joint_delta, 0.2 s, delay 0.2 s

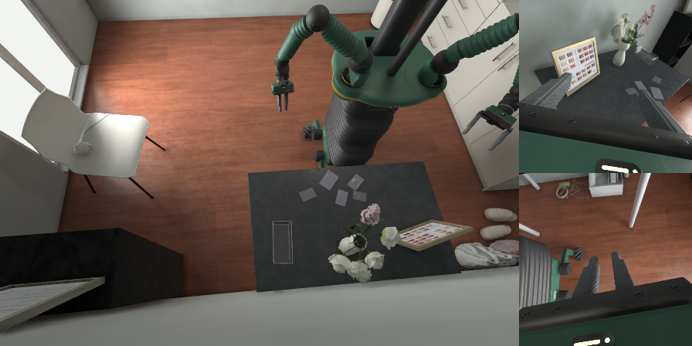R joints 92 45 -13 120 55 44 15, 96 -519 848, 46 10 -88, 21 -98 0, 22. L joints 58 18 5 131 73 71 33, 429 293 1099, 68 -62 -40, -67 -74 0, 110. Torso joints 667. Base. Camera 992 -702 2105, -38 3 -93, 1 100 3

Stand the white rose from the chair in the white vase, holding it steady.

R499500500499500500501500 L499500500500501499500500 B513442490
